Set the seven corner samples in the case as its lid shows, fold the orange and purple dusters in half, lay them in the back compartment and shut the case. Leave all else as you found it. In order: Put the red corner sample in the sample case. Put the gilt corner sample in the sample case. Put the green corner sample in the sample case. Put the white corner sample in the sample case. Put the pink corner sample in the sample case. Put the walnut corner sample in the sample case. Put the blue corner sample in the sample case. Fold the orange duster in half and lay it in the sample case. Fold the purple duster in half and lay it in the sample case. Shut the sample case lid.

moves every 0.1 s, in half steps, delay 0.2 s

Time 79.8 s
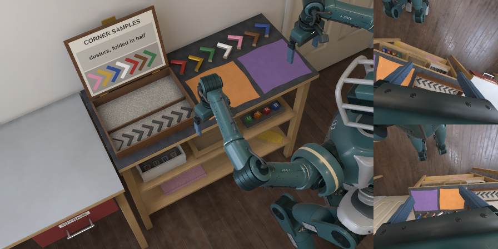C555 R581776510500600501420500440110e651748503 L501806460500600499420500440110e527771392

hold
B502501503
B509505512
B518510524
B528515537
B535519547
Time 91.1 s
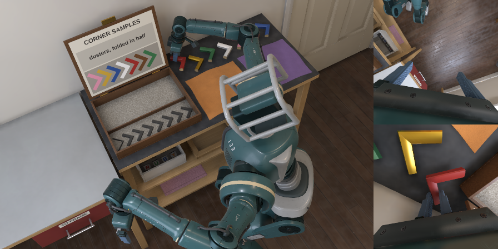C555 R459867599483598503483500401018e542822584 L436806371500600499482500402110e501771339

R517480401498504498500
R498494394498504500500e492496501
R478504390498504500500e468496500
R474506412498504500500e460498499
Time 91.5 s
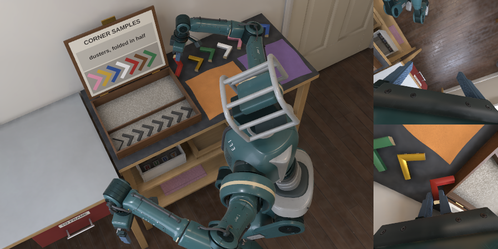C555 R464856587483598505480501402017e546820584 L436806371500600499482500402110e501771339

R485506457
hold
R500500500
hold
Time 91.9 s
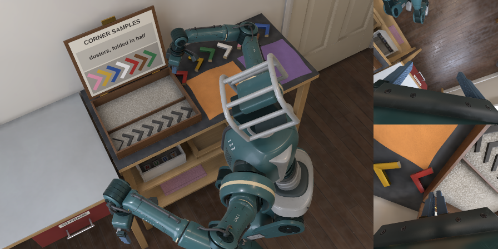C555 R460857568483598505477501403007e540820584 L436806371500600500482500402110e501771339

R500500500500500500525
R505506512500498500500
R510514529500494500500
R515524547500490500500
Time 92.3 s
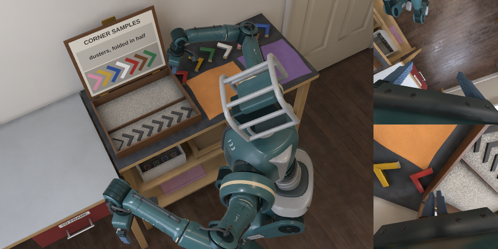C555 R460857568483598504477500403009e540820584 L436806371500600500482500402110e501771339

R520532560500488500500
R518530557500488500500
R515524545500492500500
R508514527500494500500
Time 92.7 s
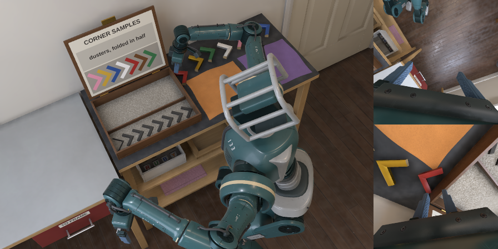C555 R463861576483598503484500401032e546820584 L436806371500600500482500402110e501771339

hold
R500500502
R500500500
hold
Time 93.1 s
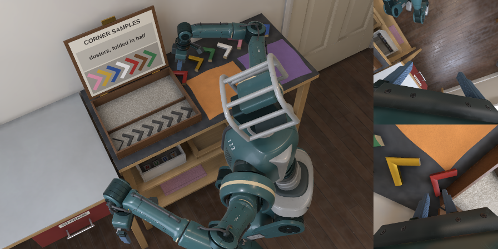C555 R465865583483598502489500401032e549820584 L436806371500600500482500402110e501771339

R498516500
R494536500
R490546499
R492542499
R494536500
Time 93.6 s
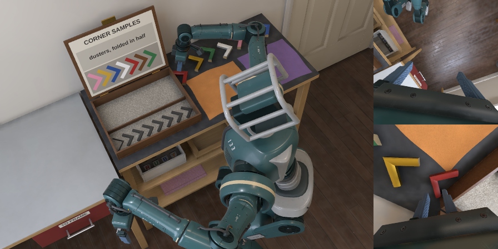C555 R465868583483598502489500401032e549821584 L436806371500600500482500402110e501771339

R494532502
R496522502
hold
hold
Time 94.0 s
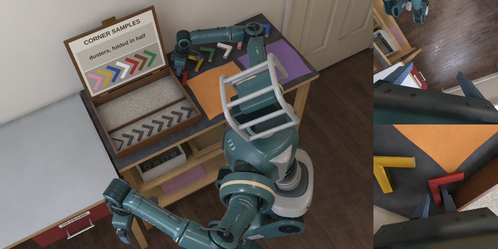C555 R463876583483598502489500401032e547822584 L436806371500600500482500402110e501771339

R500500498500500500477
hold
hold
hold
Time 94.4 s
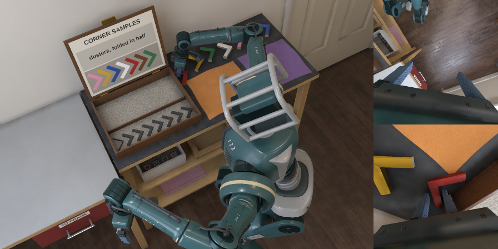C555 R463877583483598502489500401027e547822584 L436806371500600500482500402110e501771339

hold
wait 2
R500482500
R500456500
R498426498
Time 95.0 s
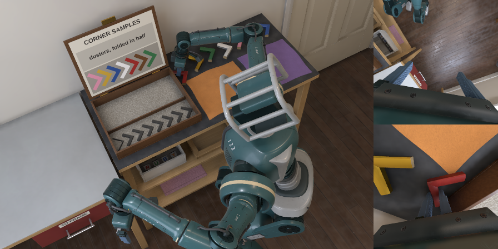C555 R463877583483598502489500401017e547822584 L436806371500600500482500402110e501771339

R498408494498500498500
R492410473498502498500
R484426447500504500500
R476458422500506500500
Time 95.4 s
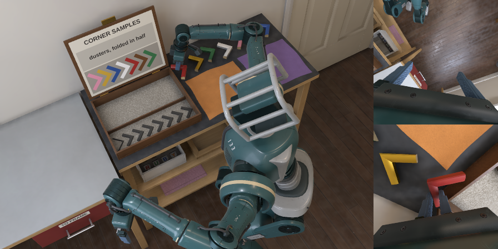C555 R463864582483599501488499401017e546821584 L436806371500600500482500402110e501771339

R471488408500508500500e450498496
R467510399500508498500e442498494
R467514397500508500500
R469516400498508500500
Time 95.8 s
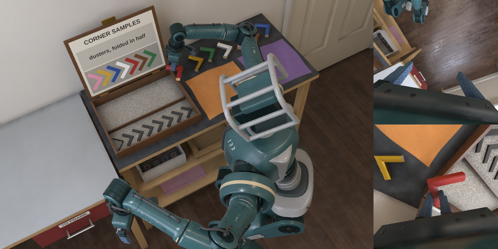C555 R458854568483599503484500401017e538820584 L436806371500600499482500402110e501770339

R469516402498508500500
R469516400500508500500
R467516397500508500500
R469516400500508500500e424504467
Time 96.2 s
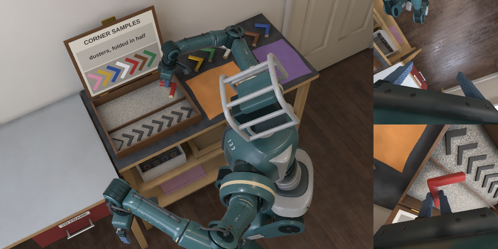C555 R453856550483599503479500402017e524821581 L436806371500600499482500402110e501771339

R469516402500508500500e421502458
R474512416500508500500e436502463
R481510432
R489504461498504500500
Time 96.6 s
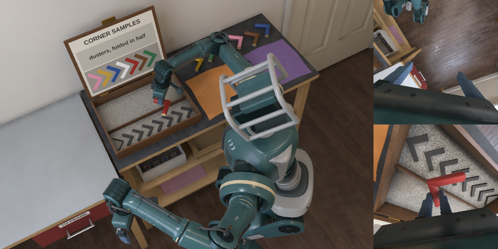C555 R445860526483598505472501404017e507823573 L436806371500600499482499402110e501771339

R495504486
hold
R500500500
hold
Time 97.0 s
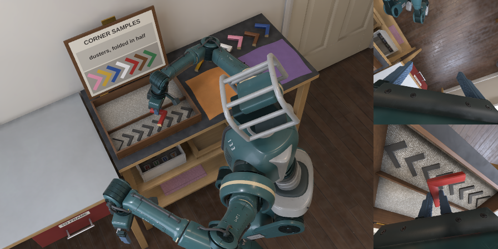C555 R442861517484599505469500405017e500823568 L436806371500600500482500402110e501771339

R502518500502498502500
R504542502506496502500
R504556502
R502552502
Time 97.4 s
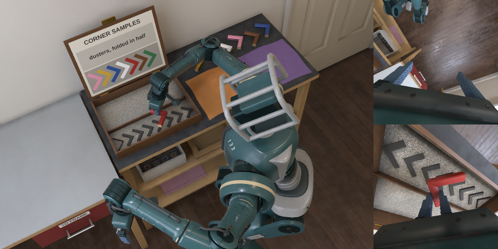C555 R442863517483598506470500405017e500824569 L436806371500600500482500402110e501771339

R500542500502500502500
R500530500502500502510
R500516500500500500507
hold
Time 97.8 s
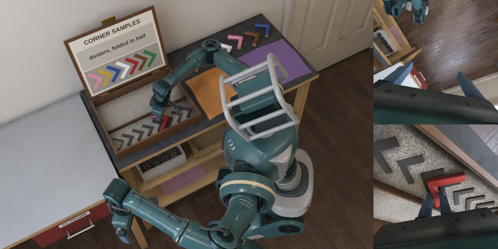C555 R443874517482598508471502404017e502828569 L436806371500600500482500402110e501771339

R500502500
hold
R500482500
R502454502500500500510
R507430519500500500500
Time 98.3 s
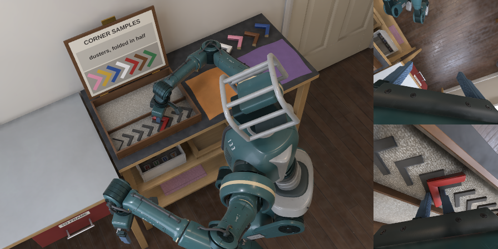C555 R443875517482598508471502404024e502829569 L436806371500600500482500402110e501771339

R519420543500500498500
R531440570498502496500
R540472591496504494500e571482541
R543496601496504494500e587490544
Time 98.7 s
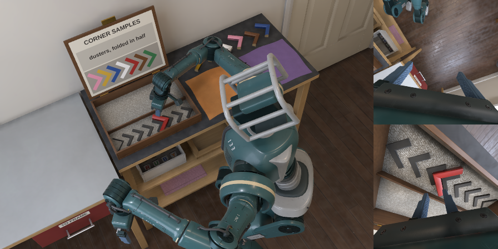C555 R445863521483598508471502404034e504824571 L436806371500600500482500402110e501771339

R543504603496502494500e586492536
R545508603498502494500
R545508605498504494500
R547508606498504494500
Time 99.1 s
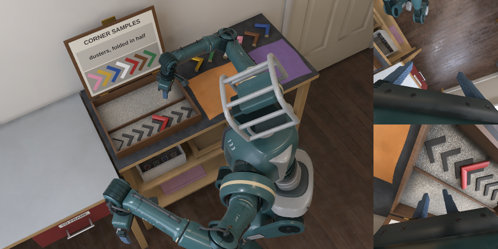C555 R453860541487599505469501405034e521822580 L436806371500600500482500402110e501771339

R545508603498504496500
R545508605498504494500
R545508603496504494500
R545508605496504494500
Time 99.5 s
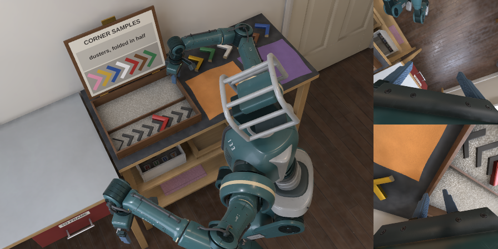C555 R463861563491600504466501406034e537821584 L436806371500600500482500402110e501771339

R545506605498504494500
R545506603498502494500
R545508601498502494500
R540508589
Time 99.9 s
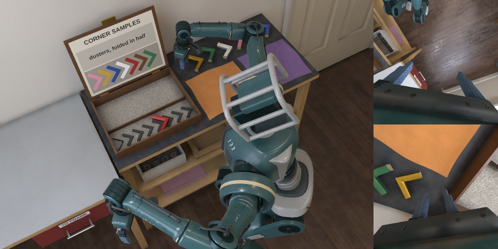C555 R472863585496600501464500407034e548820584 L436806371500600500482500402110e501771339

R531506570500504496500
R517502539
R507500517
hold
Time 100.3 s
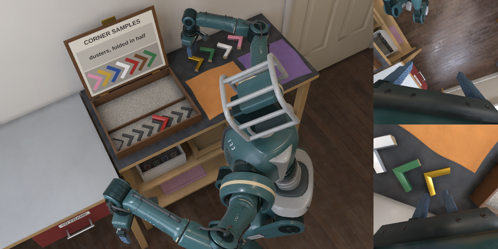C555 R480864603499600500462500407034e552820584 L436806371500600500482500402110e501771339

hold
R498520500
R498538500
R500550500500498500500
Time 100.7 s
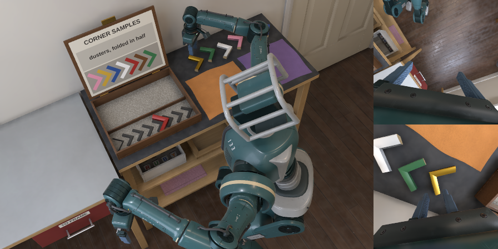C555 R481864605500600500462500408034e552820584 L436806371500600500482500402110e501771339

R500548500
R500542500
R500530500
R500516500
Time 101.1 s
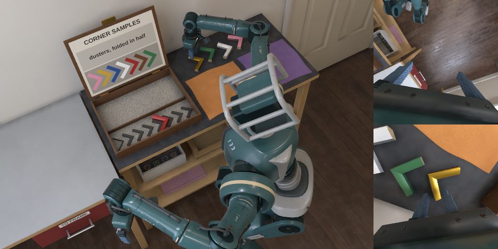C555 R481873605500600500463500407034e553820584 L436806371500600500482500402110e501771339

R500506500
hold
R500500500500500500475
hold
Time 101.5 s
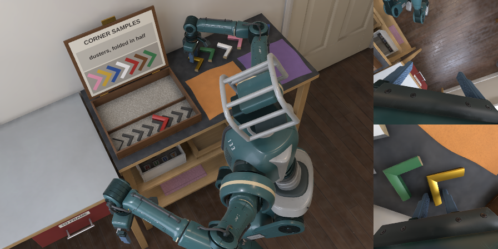C555 R481877605500600500463500407034e553821584 L436806371500600500482500402110e501771339

hold
hold
hold
hold
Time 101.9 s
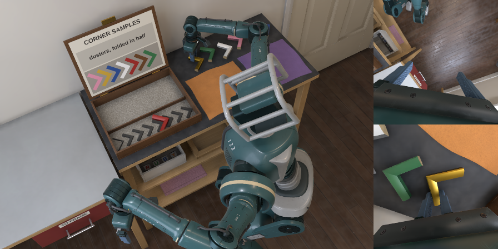C555 R481877605500600500463500407018e553821584 L436806371500600500482500402110e501771339

R500496500
R500474498
R498446496
R489422483
R476416466
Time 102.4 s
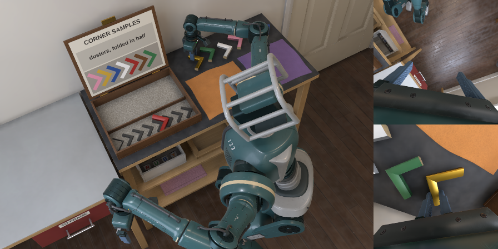C555 R481875605500600500463500407017e553821584 L436806371500600499482500402110e501771339

R458436441
R445468422498498498500e452500503
R438490409e446500500
R436500407498498500500e442502498
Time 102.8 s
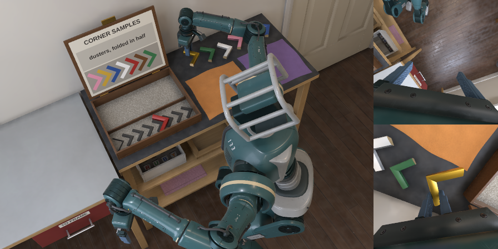C555 R475859596500600501463501407017e548820584 L436806371500600499482500402110e501771339

R436504407500498500500e438506494
R436504409500498500500
R436504407498496500500
R438504409
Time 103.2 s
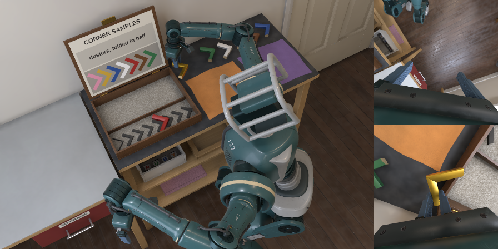C555 R461859577500600501464501407017e536821583 L436806371500600499482500402110e501771339

R436504407
R436504409500498500500
R436504409e424498467
R436504409500498500500
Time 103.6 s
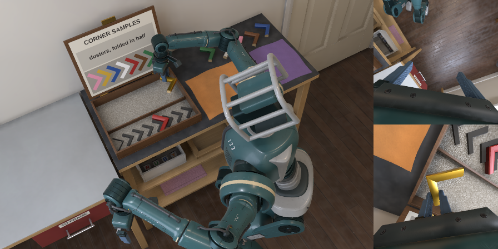C555 R448860558500600500466500406017e520822579 L436806371500600499482500402110e501770339

R436502409
R436502407500498502500
R438502407500498502500
R438504407
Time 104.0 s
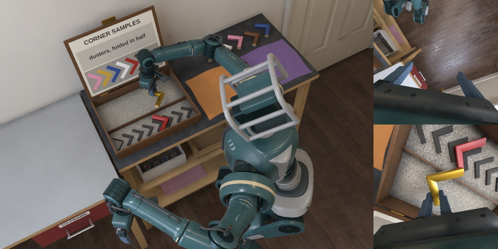C555 R437861541501600500467500406017e503822571 L436806371500600499482500402110e501771339

R436504409500498500500
R436504411500496500500
R438502409e440486417
R440504412500498502500
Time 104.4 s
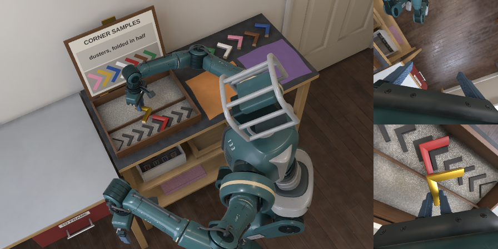C555 R422861520501600500468500405017e488822557 L436806371500600499482499402110e501771339

R451502428
R464502445
R480500472
R493500491
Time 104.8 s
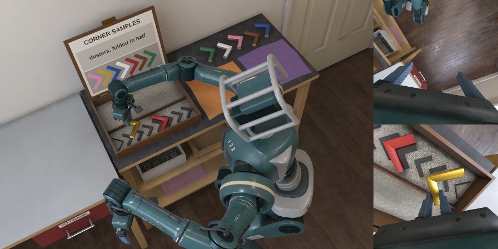C555 R411862503501600500470500405017e476820539 L436806371500600500482500402110e501771339

hold
R500500500500498500500
hold
hold
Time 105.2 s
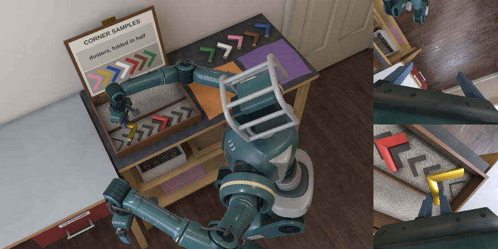C555 R409862501500600500470500405017e475820535 L436806371500600499482500402110e501771339

R500524500
R500548500502500500500
R498558502
R498552502
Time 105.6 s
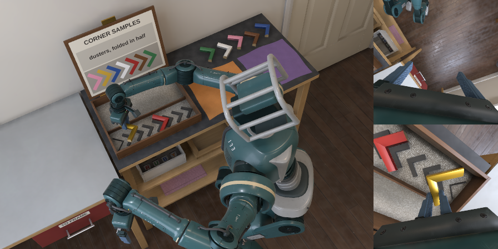C555 R409863501500600500470500404017e475821535 L436806371500600500482500402110e501771339

R500538500
R500526500500500502510
R500512500500500502507
hold
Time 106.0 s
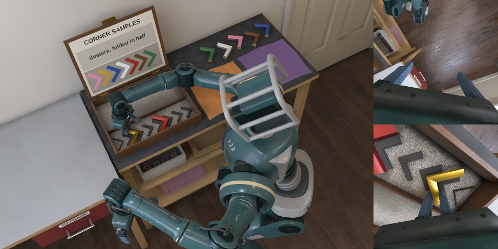C555 R409875501500600501470501404017e475826535 L436806371500600500482500402110e501771339

hold
R500496500
R502472502
R504444504500500500510e498464504
R516424523
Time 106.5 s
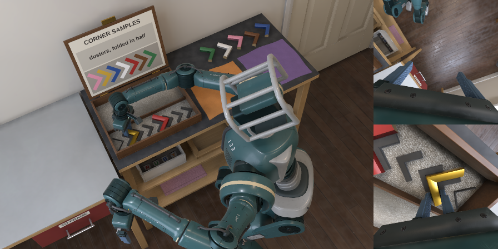C555 R409875501499600501470501404024e475827535 L436806371500600500482500402110e501771339

R533422546
R549450570
R560478583
R568498593500498498500
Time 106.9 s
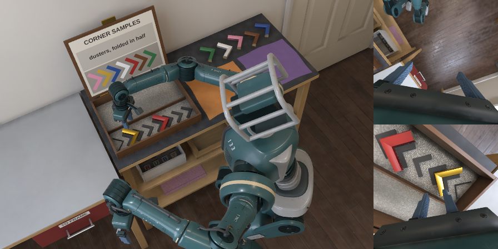C555 R411864504499600501470501404034e477820541 L436806371500600500482500402110e501770339

R570504593
R568506593
R570506593e577500572
R568506593
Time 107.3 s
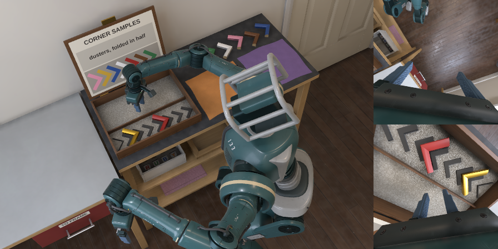C555 R425859524499600501471501404034e490821559 L436806371500600500482500402110e501771339

R568504593
R569504595
R568504593498498500500
R568506593
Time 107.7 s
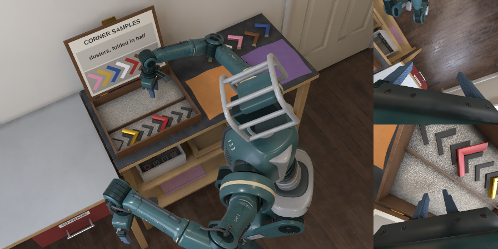C555 R440860544499600501471501404034e507822573 L436806371500600500482500402110e501771339

R568506593
R568504593
R568504593
R568504593
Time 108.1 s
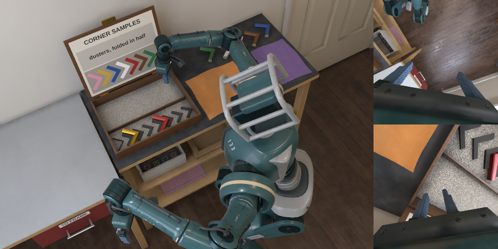C555 R452861561499600500472500404034e525822581 L436806371500600500482500402110e501771339

R568506593502498500500
R568504593
R569504595
R570504593
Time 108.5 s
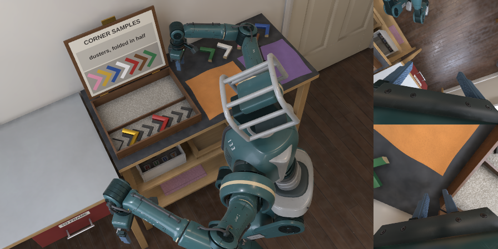C555 R466862580500600500472500404034e542821584 L436806371500600500482500402110e501771339

R570506593
R568506591
R566504591
R555504576
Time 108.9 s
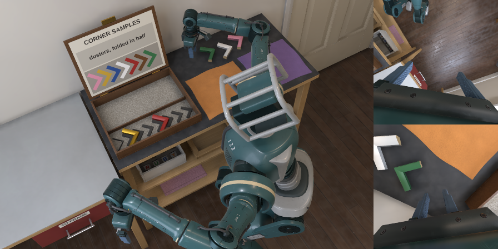C555 R483863602500600500473500404034e555819584 L436806371500600500482500402110e501771339

R540502557
R522502530
hold
R500500500
